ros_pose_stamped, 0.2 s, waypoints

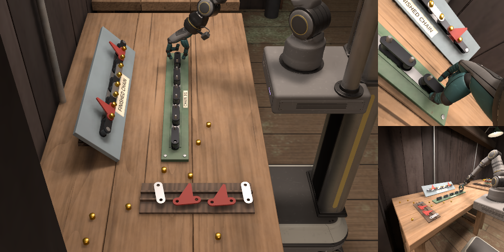R 483 -87 43, 1 0 -100, 100 -1 1, 20, tips 13 17 104, 13 62 105, 5 37 57. Base. Camera 448 1321 984, 0 -74 -67, -100 0 0
pose: {position: {x: 0.4831, y: -0.0870, z: 0.0431}, orientation: {x: 0.709, y: 0.705, z: 0.005, w: 0.002}}
gripper: {position: 0.0203}
thumb: {thumb_x: 0.0127, thumb_y: 0.0166, thumb_z: 0.1041}
index: {index_x: 0.0129, index_y: 0.0621, index_z: 0.1054}
middle: {middle_x: 0.0055, middle_y: 0.0370, middle_z: 0.0575}
base: {forward: 0.0000, left: 0.0000, turn_left: 0.000}

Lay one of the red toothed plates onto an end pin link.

pose: {position: {x: 0.4839, y: -0.0863, z: 0.0489}, orientation: {x: 0.709, y: 0.705, z: 0.005, w: 0.002}}
gripper: {position: 0.0208}
thumb: {thumb_x: 0.0129, thumb_y: 0.0156, thumb_z: 0.1041}
index: {index_x: 0.0129, index_y: 0.0624, index_z: 0.1053}
middle: {middle_x: 0.0055, middle_y: 0.0368, middle_z: 0.0619}
